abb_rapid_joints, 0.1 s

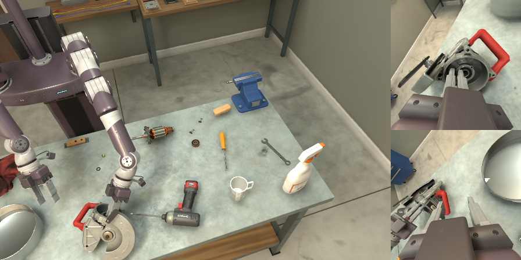R joints -19 50 6 90 70 -6 -27, 621 -16 1073, 58 10 -81, -31 -89 -34, 56. L joints 12 81 3 46 -112 -43 36, 709 181 996, 50 -54 -68, -86 -28 -42, 8. Torso joints 874. Base. Camera 1205 388 2007, -60 16 -78, 30 95 -3
T_ROB_R: MoveAbsJ [-19.2,50.1,5.7,90.1,69.7,-5.7,-27.1], vmax, fine, tool0;
T_ROB_R: g_MoveTo 56.2;
T_ROB_L: MoveAbsJ [11.7,81.5,3.4,46.0,-112.4,-42.8,36.5], vmax, fine, tool0;
T_ROB_L: g_MoveTo 8.1;
Set_torso [873.6];
Set_base [0.0,0.0,0.0];

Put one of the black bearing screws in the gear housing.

T_ROB_L: MoveAbsJ [11.6,82.2,3.0,45.3,-112.8,-42.8,37.1], vmax, fine, tool0;
T_ROB_L: g_MoveTo 6.5;
Set_base [-0.1,-0.1,0.0];
